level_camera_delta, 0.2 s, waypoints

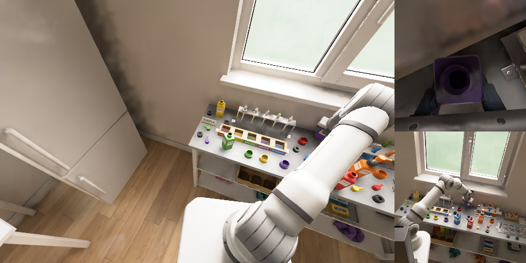R 709 697 540, 28 91 31, 74 0 -67, 46. Base. Camera 750, 0 79 62, 100 0 0

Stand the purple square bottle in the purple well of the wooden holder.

R492495491500500500495 B500500500
